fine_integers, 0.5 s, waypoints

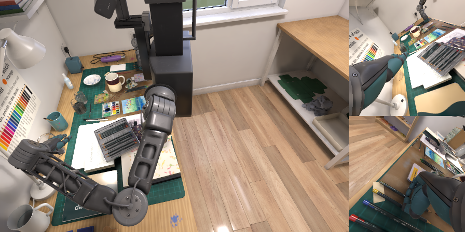R 258 -615 752, 3 -15 -99, -19 97 -15, 0, tips 18 36 106, 19 54 108, 7 43 71, -10 41 63. L 450 331 991, -1 0 -100, -35 94 0, 30, tips 56 -104 74, 27 -143 97, 4 -154 102, -18 -145 98. Base. Camera -42 733 1678, 4 -67 -75, -100 -1 -5
25751,-61532,75214,-3008,31056,-2351,0,1790,3556,10591,1922,5448,10770,671,4318,7138,-986,4072,6325,45001,33148,99116,5551,-30836,-42,2957,5590,-10385,7402,2664,-14321,9714,435,-15363,10195,-1778,-14481,9760,0,0,0

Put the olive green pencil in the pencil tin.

25783,-55509,79693,-3490,30987,-2131,0,1832,4173,10350,2026,4844,10413,673,4325,6543,-984,4127,5800,44997,33149,99122,5551,-30838,-43,2963,5597,-10380,7404,2658,-14319,9718,436,-15353,10139,-1763,-14498,9711,-19,-3,-1
